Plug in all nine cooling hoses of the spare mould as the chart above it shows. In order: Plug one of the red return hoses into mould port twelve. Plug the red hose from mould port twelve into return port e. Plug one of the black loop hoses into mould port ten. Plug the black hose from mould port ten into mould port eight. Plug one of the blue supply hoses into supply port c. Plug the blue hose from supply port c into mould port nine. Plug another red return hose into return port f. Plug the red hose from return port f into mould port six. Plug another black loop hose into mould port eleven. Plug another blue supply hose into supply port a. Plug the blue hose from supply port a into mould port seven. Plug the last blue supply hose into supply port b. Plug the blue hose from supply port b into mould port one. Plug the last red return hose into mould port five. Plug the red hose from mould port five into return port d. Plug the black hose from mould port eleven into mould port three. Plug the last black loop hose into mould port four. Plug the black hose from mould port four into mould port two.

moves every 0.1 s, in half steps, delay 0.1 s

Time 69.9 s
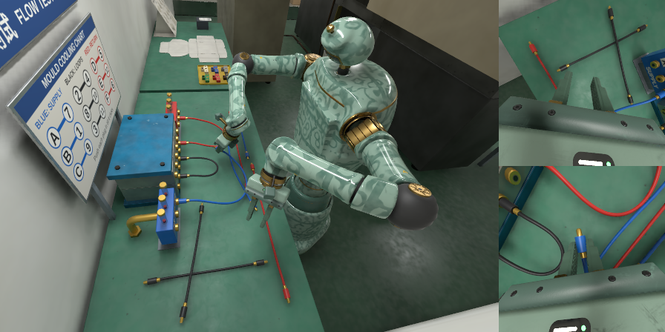C548 R482682433464591522551499586017e505608489 L519651328478588458412500547034e590593309

R455492457499462503500e502510487
R455492457499460503500
R455494457499462503500
R456496459498462504500
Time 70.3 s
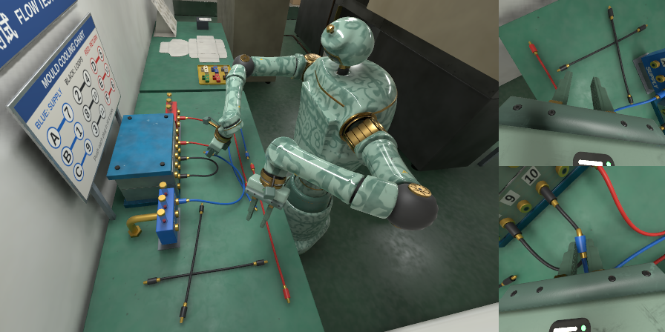C548 R472680424458590512525499597017e505609486 L519651328478588458412500547034e590593309

R459506460498462504500
R462516462498462504500
R469526465499464503500
R473530472499470503500
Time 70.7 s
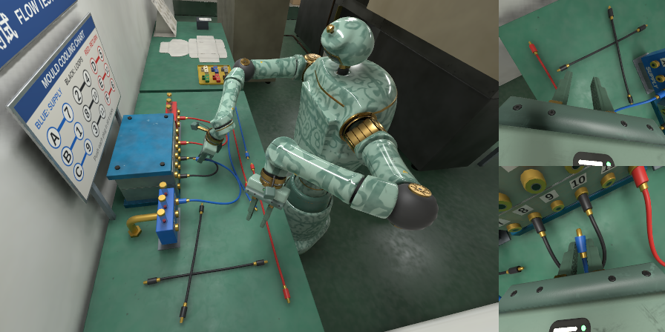C548 R463682416455589499498500600017e506612483 L519651328478588458412500547034e590593309

R473522479498480501500
R473512486498490501500
R482504494498496501500
hold
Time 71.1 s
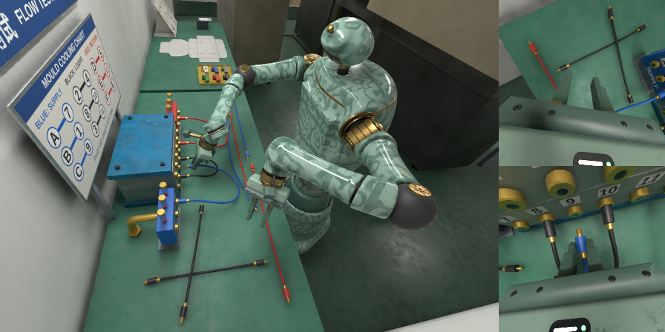C548 R457686411455589492482500598017e507617480 L519651328478588458412500547034e590593309

hold
hold
R488500500
R477500498
